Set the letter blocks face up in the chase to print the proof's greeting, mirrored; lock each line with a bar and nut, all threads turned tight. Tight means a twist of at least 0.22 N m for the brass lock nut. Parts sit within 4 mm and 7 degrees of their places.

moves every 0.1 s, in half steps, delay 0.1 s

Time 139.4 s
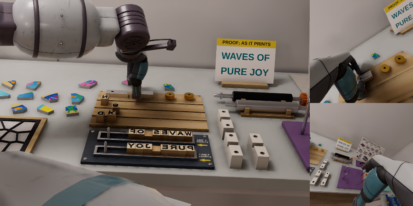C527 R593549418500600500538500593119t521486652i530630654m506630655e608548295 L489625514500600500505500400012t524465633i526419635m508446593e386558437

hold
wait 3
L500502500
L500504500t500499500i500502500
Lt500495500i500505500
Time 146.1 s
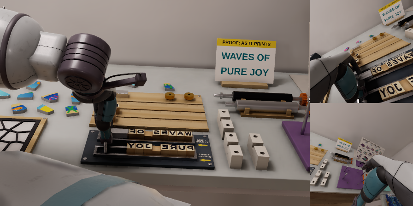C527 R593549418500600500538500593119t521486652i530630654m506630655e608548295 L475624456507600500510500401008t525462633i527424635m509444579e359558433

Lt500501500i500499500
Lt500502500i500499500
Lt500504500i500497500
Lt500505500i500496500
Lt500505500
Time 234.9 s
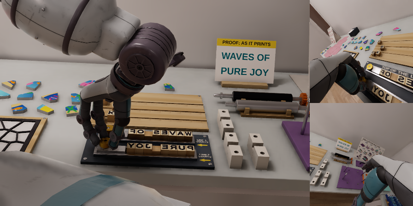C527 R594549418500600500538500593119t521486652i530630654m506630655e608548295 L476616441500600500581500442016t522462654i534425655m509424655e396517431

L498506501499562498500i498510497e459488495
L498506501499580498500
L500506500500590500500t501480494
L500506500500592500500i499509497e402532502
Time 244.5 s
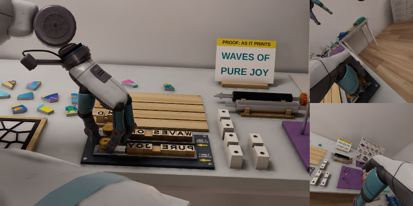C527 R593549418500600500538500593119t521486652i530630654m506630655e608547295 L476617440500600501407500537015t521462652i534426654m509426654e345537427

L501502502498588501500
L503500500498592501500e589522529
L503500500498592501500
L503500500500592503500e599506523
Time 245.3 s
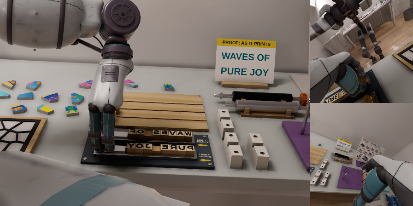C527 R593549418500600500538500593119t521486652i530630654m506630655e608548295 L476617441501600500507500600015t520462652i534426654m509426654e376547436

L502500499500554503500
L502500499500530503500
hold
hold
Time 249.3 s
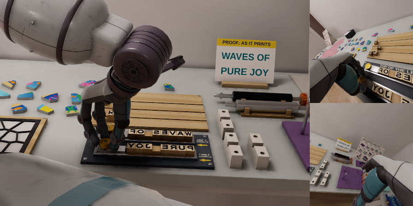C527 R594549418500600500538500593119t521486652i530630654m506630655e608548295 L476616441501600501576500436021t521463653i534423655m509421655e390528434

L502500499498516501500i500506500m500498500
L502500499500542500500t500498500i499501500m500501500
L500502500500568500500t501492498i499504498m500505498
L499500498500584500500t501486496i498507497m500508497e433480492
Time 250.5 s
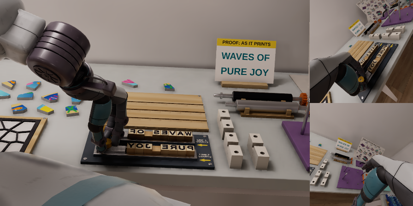C527 R594549418500600500538500593119t521486652i530630654m506630655e608548295 L476617440498600500449499414016t523462653i534428655m509424654e355526428

L495502504499580498500e446496477
L497502505497574500500
L498502504499566498500
L498502504499560498500
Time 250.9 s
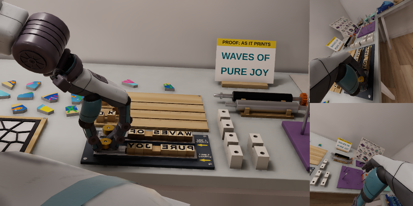C527 R594549418500600500538500593119t521486652i530630654m506630655e608548295 L476617440499600501414499448016t523462653i534428655m509424654e345526424

L500502506499556498500t497484495e490518501
L501502504499556498500e488554508
L501500504499558498500e489590515
L501502504500560500500e500588516
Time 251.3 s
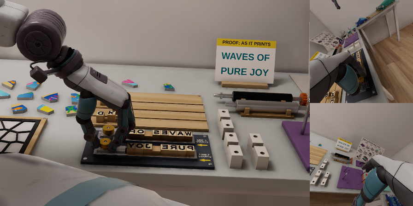C527 R593549418500600500538500593119t521486652i530630654m506630655e608548295 L476617440500600501400500491016t522463653i534428654m509425654e342530424

L501502504500566500500
L503500503498574501500
L504500505498580501500
L504500505498586501500e566536528
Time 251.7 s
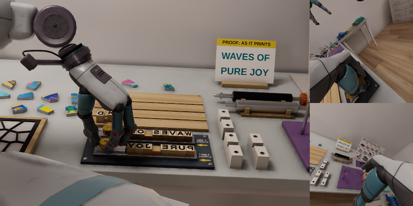C527 R593549418500600500538500593119t521486652i530630654m506630655e608548295 L476617440500600501405499532016t522463653i534428655m509424654e344545427

L503500503500590500500
L504500502498592501500e590516528
L505500503500594503500
L507500502500594503500e605500524
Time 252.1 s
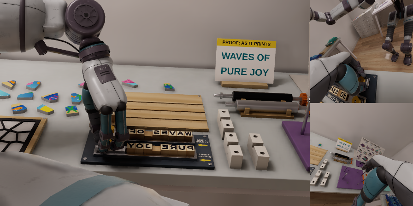C527 R593549418500600500538500593119t521486652i530630654m506630655e608548295 L475617440500600500447500585016t522463653i534428655m509425654e358551432

L506500500500592503500
L506500500500592503500e593480513
L506500500501588502500t496484495i499506497
L507498499501574502500e571480505
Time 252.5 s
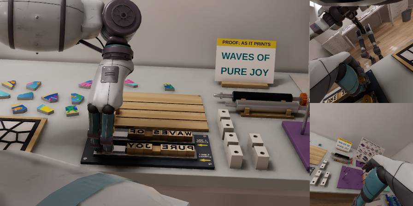C527 R593549418500600500538500593119t521486652i530630654m506630655e608548295 L475617441500600500501500600016t522463653i534428655m509425654e376551436

L506498498500554503500
L504498499500530503500
hold
hold
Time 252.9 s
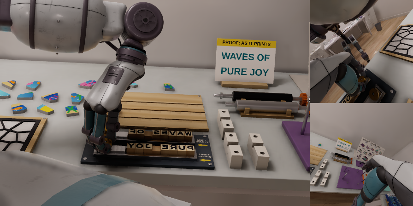C527 R594549418500600500538500593119t521486652i530630654m506630655e608548295 L476617441500600500539500592015t519461652i534426654m509425654e386549437

Lt500486496i498509498
Lt500490497i499506498m499505498
L503498497500496500500t500497499i500502499m500501499
L503498497500490500500t500501500i500499500m500499500
L502498499502474499500
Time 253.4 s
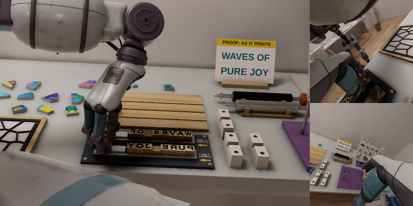C527 R594549418500600500538500593119t521486652i530630654m506630655e608548295 L476617441499600500539500592016t519462652i535426654m509425654e386549437

L502498499502456499500i499499500m500499500e467500499
L502500499499432498500t500501500i499499499m500499500
L500500500499414498500t500503500i500498499m500497500e421502491
L497500500500406497500t501505500i500493499m500494500
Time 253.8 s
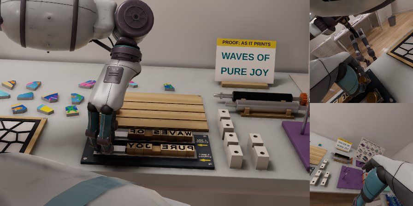C527 R594549418500600500538500593119t521486652i530630654m506630655e608548295 L476617440499600501511499599020t519464652i534423655m509423654e380549437

L497498500500404497500t502506500i500493500e399490481
L499500498499402496500t502503501i499495501m500496501
L498500501499402496500t501500501e404486474
L498502501500404497500t501498500
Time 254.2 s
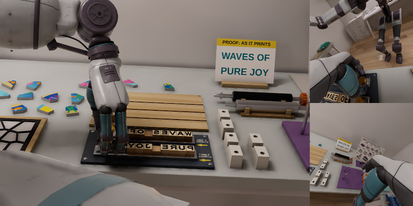C527 R593549418500600500538500593119t521486652i530630654m506630655e608548295 L476617440498600501446498584033t520470653i534416654m509417654e362548433

L498500501500406497500t501498500e419468470
L499500498500414494500
L497500500502422496500e449454475
L499500498500430497500
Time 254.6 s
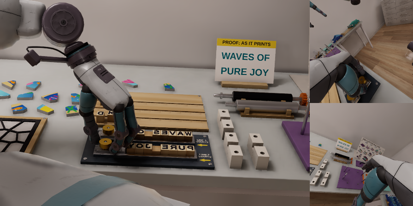C527 R593549418500600500538500593119t521486652i530630654m506630655e608548295 L476617441499600500406499534031t521468653i534416655m509417655e346542428

L500500500500438497500e480450483
L500500503502442499500
L498500504502444499500e495470491
L499500508502442499500
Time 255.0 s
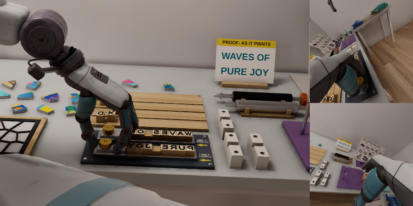C527 R594549418500600500538500593119t521486652i530630654m506630655e608548295 L476617440499600499401499490030t521468653i535417655m509416655e342533424

L499500511503438500500i498499500
L499500517504438499500i498498500
L500502506500516500500
L500506494497542500500
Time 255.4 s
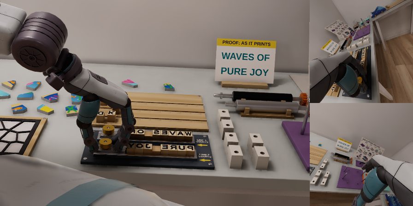C527 R594549417500600500538500593119t521486652i530630654m506630655e608548295 L476617438499600499410499456030t521468653i535419654m509416655e342531424

hold
hold
hold
L500494494t500501500i500499500m501499499
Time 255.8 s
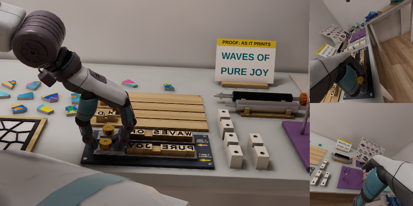C527 R593549418500600500538500593119t521486652i530630654m506630655e608548295 L476617440500600499405500468031t521468653i533416654m508416655e341531424

L500488494501502502500
L500482494m501499500
L499482498
L500488500500500500500
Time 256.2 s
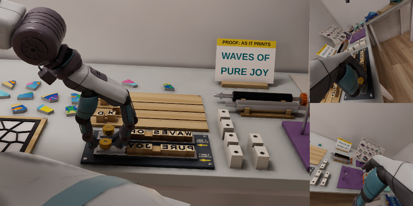C527 R594549418500600500538500593119t521486652i530630654m506630655e608548295 L476615439499600499405499468033t521469653i533416654m509415654e342530423

hold
hold
hold
hold
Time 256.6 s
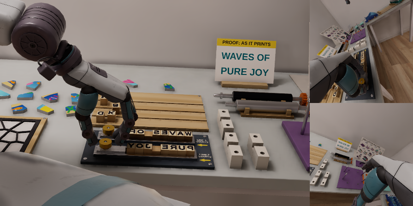C527 R594549418500600500538500593119t521486652i530630654m506630655e608548295 L476614439499600499405499468033t521469653i533415654m509415655e341529423

L498498507502500499500
L496498514
L498506513
L500514506
L500518500
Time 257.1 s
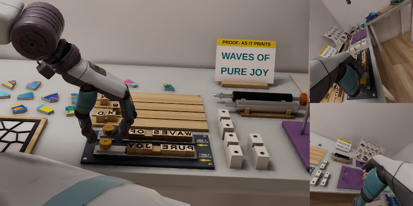C527 R593549418500600500538500593119t521486652i530630654m506630655e608548295 L476614441500600500405500468033t521469653i533415654m509415655e341530423

L500516500
L500510500
L500506500
hold
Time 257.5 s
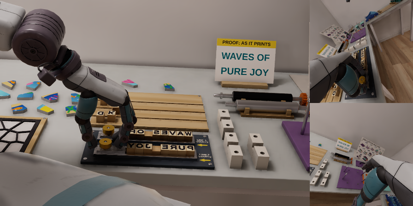C527 R594549418500600500538500593119t521486652i530630654m506630655e608548295 L476617441500600500405500468033t521469653i533415654m509415655e341531424

hold
hold
L502500499500494500500t500498500m500501500
Lt500495499i500502500m500503499
L502500499500508500500t500499500i500499500m500501500e503496500
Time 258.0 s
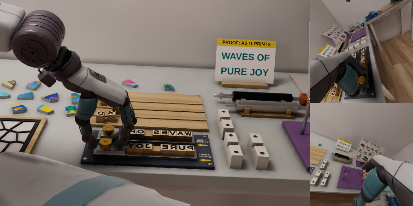C527 R594549418500600500538500593119t521486652i530630654m506630655e608548295 L476617441500600500406500467033t521468653i533415654m509415655e341532424

L500500500500526500500t500501500i500501500e503496500
L500500500500542500500
L500502500500552500500i500501500e498538507
L500502500500560500500e500580513
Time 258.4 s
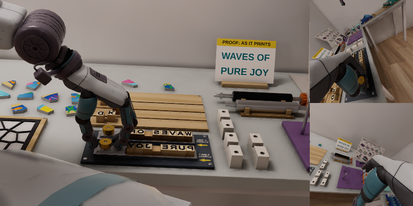C527 R594549418500600500538500593119t521486652i530630654m506630655e608547295 L476617440500600500402500481030t521467653i533416654m509416654e341531424

L498502501500568500500e509590516
L498500501500572500500t500497500i500503500m500504500
L500500500498572501500t500496500i500504500m500505500
L503500497498564501500t500496500i500504500m500505500
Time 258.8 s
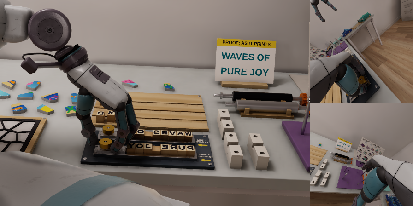C527 R593549418500600500538500593119t521486652i530630654m506630655e608548295 L476617441500600501404500527029t521467653i533417654m509417655e343546427

L503500500498552501500t500496500i500504500m500505500e541520517
L501500502498530501500t500501500i500504500m500505500
L500500500498508501500i500504500m500505500
L499500498501494502500i500504500m500501500
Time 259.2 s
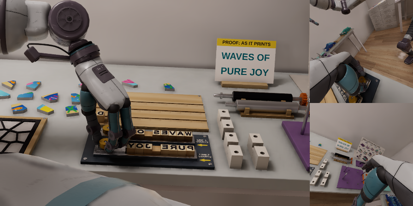C527 R594549418500600500538500593119t521486652i530630654m506630655e608548295 L476617440501600500419501559021t522464653i534423654m509424655e350551430

L499500498501494502500i500504500
Li500505500
L500502500t501490498i499504499m499507498
Lt502481495i499507497m499511496
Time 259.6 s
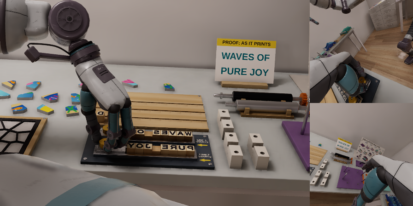C527 R594549418500600500538500593119t521486652i530630654m506630655e608548295 L476617440500600500418500557020t521466653i534427655m509424655e350551430

Lt502479494i498508496m499511495
Lt501479494i498509496
Li498509497m499510496
hold
Lm500510496
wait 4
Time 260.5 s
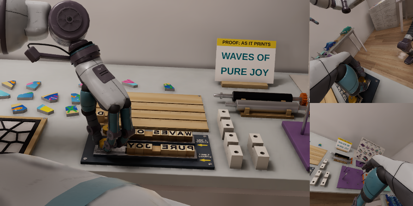C527 R594549418500600500538500593119t521486652i530630654m506630655e608548295 L476617440500600500418500557015t522463653i533427654m509427654e350551430

hold
L502502499500508500500
L502502499500516500500
L500502500498524501500e522504507
L500502500498530501500t501477493i498510496m499511495
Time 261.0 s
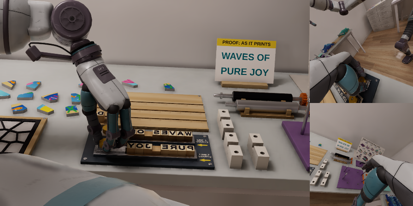C527 R593549418500600500538500593119t521486652i530630654m506630655e608548295 L476617440500600500422500563015t522463653i533428654m509427654e351552430

L500502500500534500500t502475492i498512496m499512495
L500502500500536500500t501477493i498510496m500511495
L502502499500536500500t501475492i498512496m500512495e539502511
L502502499500536500500t502472490i498513495m499513494
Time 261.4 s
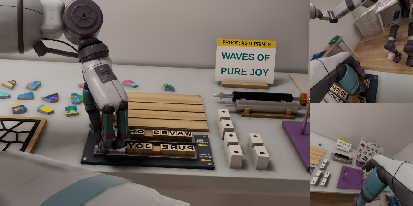C527 R593549418500600500538500593119t521486652i530630654m506630655e608548295 L476617440501600500436500577015t521463653i534428654m509427654e357553432

L500502500500534500500
L500502500500534503500
L502502499500536503500
L502502499501536502500e539496509
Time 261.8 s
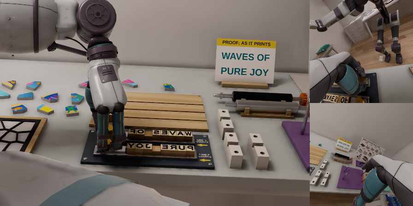C527 R593549418500600500538500593119t521486652i530630654m506630655e608548295 L476617440501600500457501590014t521462653i534428654m508427654e363554434

L502502499500536500500
L502502499500534500500
L502502499500534500500
L502500499501536502500e539494506
